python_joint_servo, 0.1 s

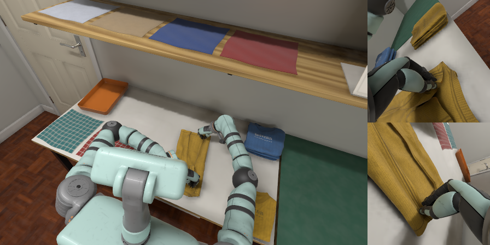R joints 90 25 -52 43 119 -81 -53, 680 -18 820, 24 0 -97, -17 98 -4, 0, tips 13 31 105, 18 43 106, 5 43 106. L joints 88 41 -73 125 76 -71 60, 393 -53 826, 0 0 -100, -37 93 0, 0, tips 14 -38 105, 19 -48 107, 4 -39 104. Torso joints 143. Base. Camera 27 -124 1641, 64 22 -74, 38 -92 5
right.servo_j([1.565, 0.431, -0.912, 0.759, 2.080, -1.420, -0.924])
right.gripper.move(0.000)
right.move_thumb(0.013, 0.031, 0.105)
right.move_index(0.018, 0.043, 0.106)
right.move_middle(0.005, 0.043, 0.106)
left.servo_j([1.535, 0.716, -1.277, 2.185, 1.327, -1.237, 1.039])
left.gripper.move(0.000)
left.move_thumb(0.014, -0.038, 0.105)
left.move_index(0.019, -0.048, 0.107)
left.move_middle(0.004, -0.039, 0.104)
torso.move(0.143)
base.move(0.000, 0.000, 0.000)

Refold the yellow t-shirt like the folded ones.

right.servo_j([1.565, 0.424, -0.913, 0.758, 2.075, -1.414, -0.921])
right.gripper.move(0.032)
right.move_thumb(0.012, 0.015, 0.105)
right.move_index(0.018, 0.063, 0.106)
right.move_middle(0.003, 0.063, 0.106)
left.servo_j([1.531, 0.725, -1.278, 2.196, 1.325, -1.237, 1.041])
left.gripper.move(0.031)
left.move_thumb(0.013, -0.015, 0.104)
left.move_index(0.018, -0.064, 0.106)
left.move_middle(0.004, -0.061, 0.105)
